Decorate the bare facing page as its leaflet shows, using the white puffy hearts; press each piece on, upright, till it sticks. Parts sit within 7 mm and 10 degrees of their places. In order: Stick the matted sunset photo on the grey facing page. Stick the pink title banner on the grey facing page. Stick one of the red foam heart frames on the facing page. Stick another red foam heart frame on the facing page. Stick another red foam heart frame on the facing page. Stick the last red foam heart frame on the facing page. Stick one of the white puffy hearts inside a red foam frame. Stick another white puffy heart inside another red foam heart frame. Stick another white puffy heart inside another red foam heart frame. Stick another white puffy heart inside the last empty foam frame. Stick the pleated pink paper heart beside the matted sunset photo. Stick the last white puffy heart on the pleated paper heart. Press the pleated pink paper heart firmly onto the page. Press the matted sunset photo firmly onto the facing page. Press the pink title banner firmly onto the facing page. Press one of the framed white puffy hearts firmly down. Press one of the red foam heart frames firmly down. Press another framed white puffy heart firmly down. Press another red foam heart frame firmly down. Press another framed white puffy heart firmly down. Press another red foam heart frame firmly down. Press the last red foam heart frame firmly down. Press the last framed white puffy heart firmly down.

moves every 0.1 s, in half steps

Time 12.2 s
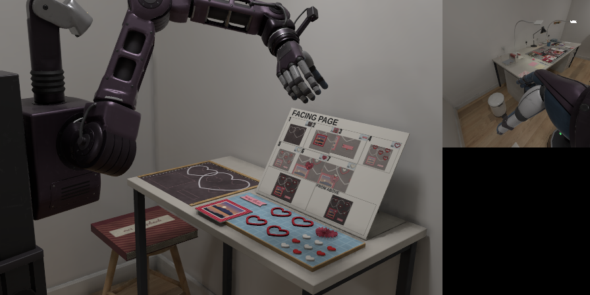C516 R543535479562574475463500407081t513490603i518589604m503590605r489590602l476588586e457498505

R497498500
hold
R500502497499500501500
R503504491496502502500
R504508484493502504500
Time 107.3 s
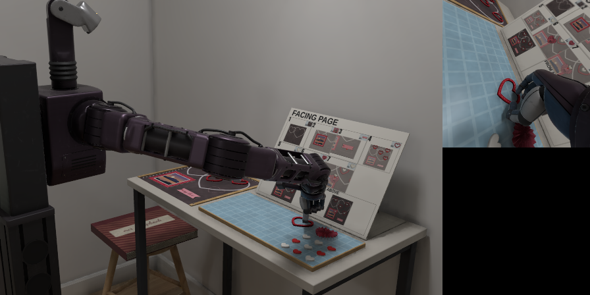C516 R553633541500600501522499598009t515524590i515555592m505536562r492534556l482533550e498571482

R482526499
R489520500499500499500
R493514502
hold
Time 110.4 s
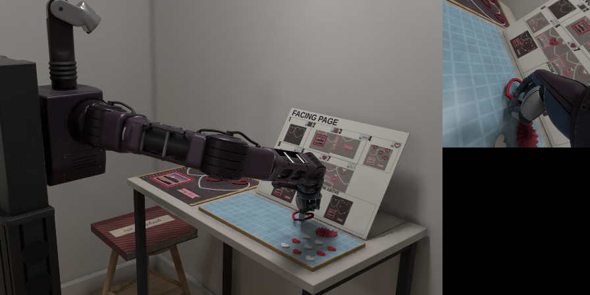C516 R551633541501600500522500598000t515530590i516545591m505537555r492535548l482534544e497571480

R493498507
R486496517
R475494529
R464494541500498500500
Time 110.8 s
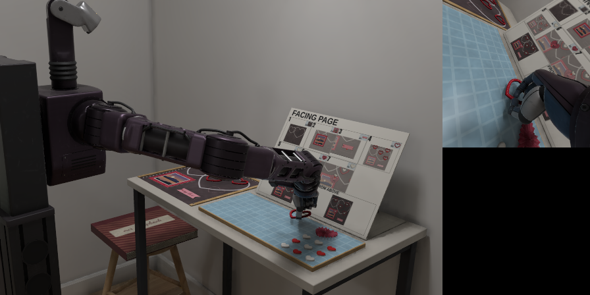C516 R548633544501600500522500598000t515531590i516545591m505537555r492535548l482534544e497570480

R453496552
R445496561
R438496568500498500500
R435496574e512494522
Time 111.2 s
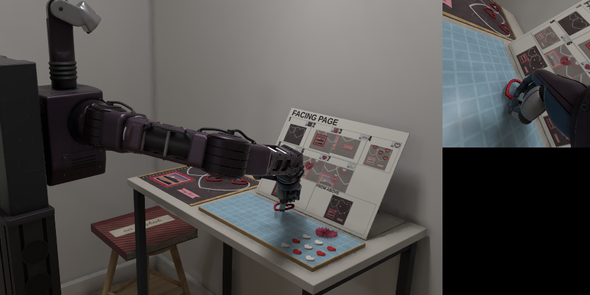C516 R538632556501600500521500598000t515531590i516545591m505537555r492535548l482534544e498570481

R434498575501498501500
R433498577501498501500
R433498577
R433498577500498500500
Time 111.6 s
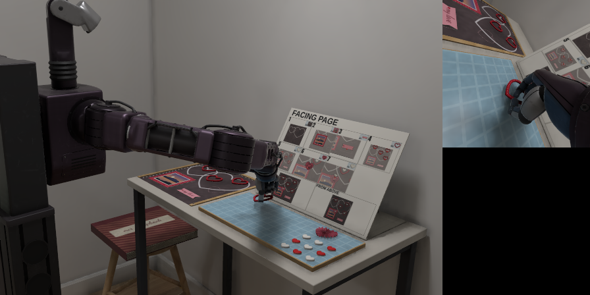C516 R524632572500600500519500598000t515531590i516545591m505537555r492535548l482534544e501570488

R433498577500496500500
R434498575
R434500575
R434502575e513506568
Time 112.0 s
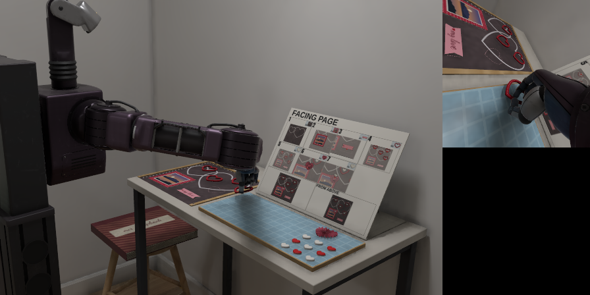C516 R511632588500600500518500598000t515531590i516545591m505537555r492535548l482534544e505572500

R435508574500498500500e510508570
R438514571e506514572
R442518564
R451520555
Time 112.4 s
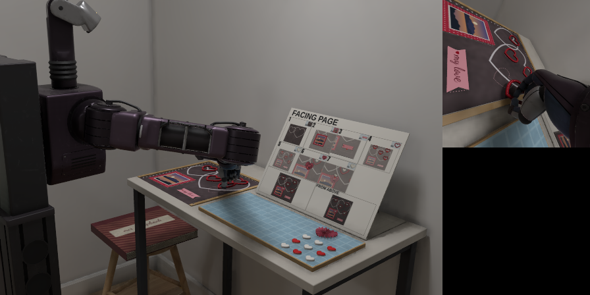C516 R500634601500600500517500599000t515531590i516545591m505537555r492535548l482534544e506575515

R460522542
R471522530
R482520519
R492516509
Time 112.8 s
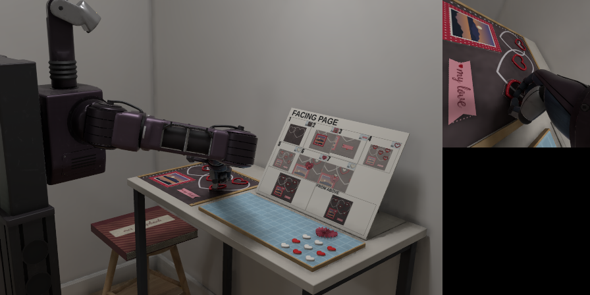C516 R493639610500600500517500599000t515531590i516545591m505537555r492535548l482534544e505579523

R496512502
R497508500
R499506499
hold
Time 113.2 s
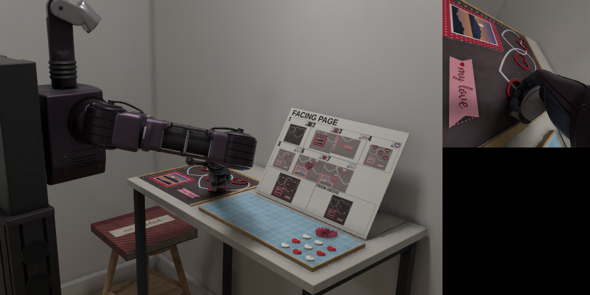C516 R492641610500600500517500599000t515531590i516545591m505537555r492535548l482534544e505580524

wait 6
Rt500502499i500498499
Rt500499500i500499500
Rt500498500i500502500
Rt500495500i500505500
Rt500495500i500506500
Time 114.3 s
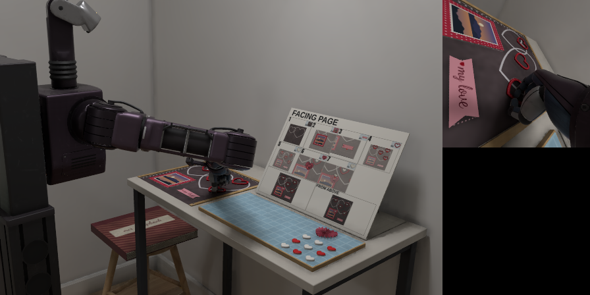C516 R492641610500600500517500599000t515529590i516546591m505537555r492535548l482534544e505580524

Rt500498500i499506500m500500502r500500501l500500501
Ri499504500m500499505r500498503
Rt500500501m500500505r500499505l500499504
Rm500500505l500499503
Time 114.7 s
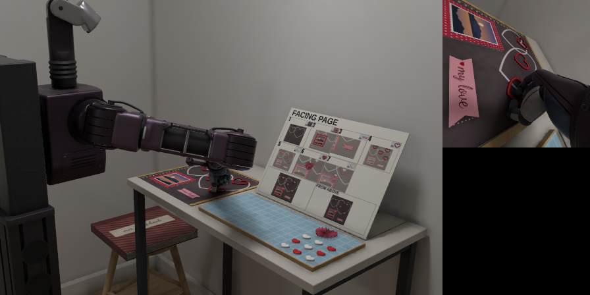C516 R492641610500600500517500599005t515527590i515552591m505537559r492534550l482534545e505580524

R499496501r500500503
R499494501m500500502l500500501
R497490500r500500502l500500501
R497488500m500500501
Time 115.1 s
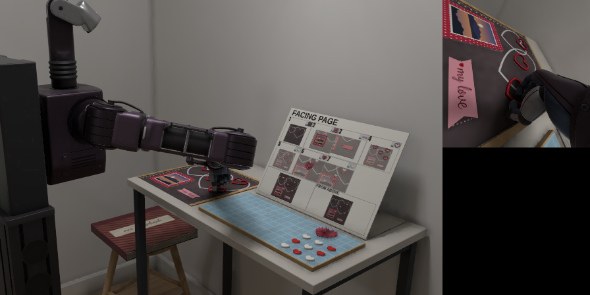C516 R492640610500600500517500599006t515526591i515553591m505537561r492534554l482533548e505580524

R497486500r500500502l500500501
R497488500l501500502
hold
hold
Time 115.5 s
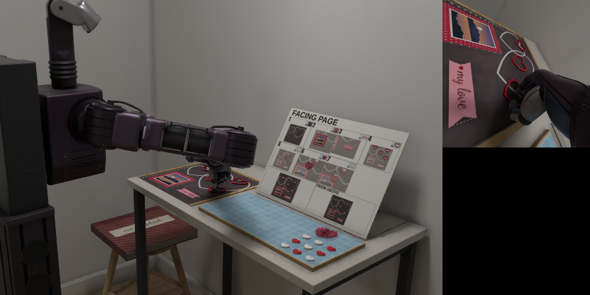C516 R492638610500600500517500599006t515526591i515553591m505537562r492534555l482533549e505579523

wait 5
R497500500t500505500i500495501
R499502499
R499504499
R499504499t500503500i501494500
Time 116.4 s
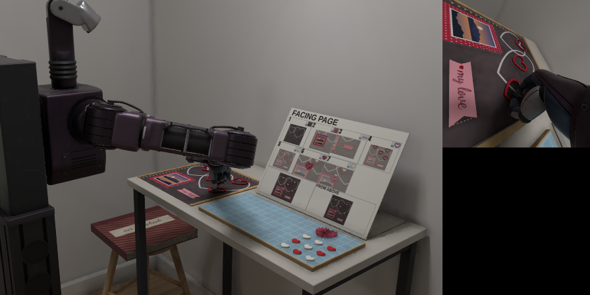C516 R492639610500600500517500599000t515530591i515549592m505537562r492534556l483533550e505579523

R499506499t500502500i501494499
R497506500t500503500
R497508500t500504500
R497508500t500504500
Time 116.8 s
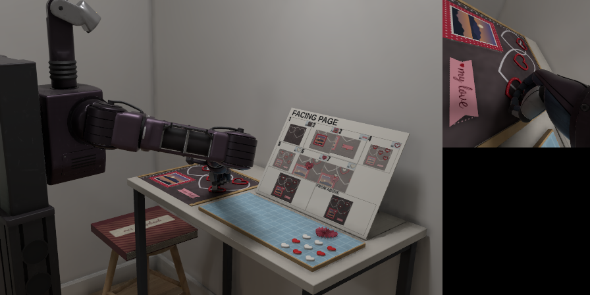C516 R492640609500600500517500599000t515533591i516543592m505537562r492534556l483533550e505580523

R499508499t500500499
R499510499t501503498i501495498m500500499r500500499
Rt501506496i501492496m500500497r500500497l500500498
Rt501508495i501491495
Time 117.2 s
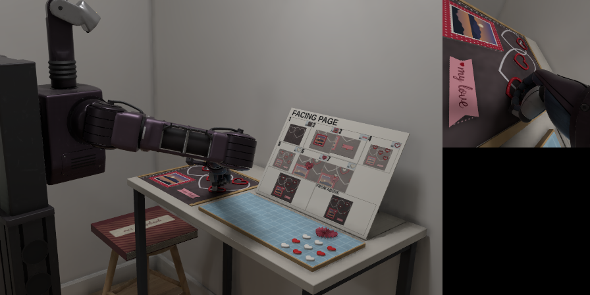C516 R492641610500600500517500599000t515534590i517542591m505537561r492534555l482533549e505580523

Rt501508496m500500497
Ri500493496m500500497r500500498l500500498
Rr500500498
R500508500m500500497r500500498l500500498
